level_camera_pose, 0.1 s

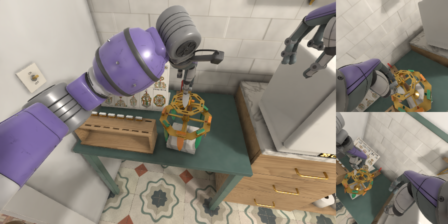R 279 157 299, 0 100 0, -10 0 99, 41, tips 15 19 124, 23 75 125, 7 75 126, -10 40 66. L 61 295 401, -1 100 0, -27 -1 -96, 7, tips 15 -36 124, 23 -58 125, 6 -58 125, -10 -42 56. Base. Camera 1400, 0 71 70, 100 0 0
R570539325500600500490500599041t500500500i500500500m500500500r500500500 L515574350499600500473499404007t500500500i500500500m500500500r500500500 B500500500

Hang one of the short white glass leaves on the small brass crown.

Rt500499500 L516576350499600500472500404000t502485495i499507497m499507496
